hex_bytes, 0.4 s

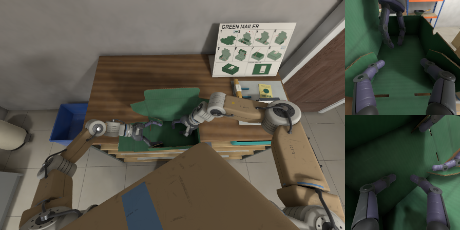R 32 784 278, -47 88 -3, -79 -40 46, 31, tips 0 -23 145, 0 25 146. L -63 772 252, 90 43 4, 5 -2 -100, 82, tips 0 49 146, 0 -49 147. Base. Camera 810, 0 91 42, 100 0 0

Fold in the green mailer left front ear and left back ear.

80080080080080080090580080080080080080076780D6738178017F5550800800800800800800800800800
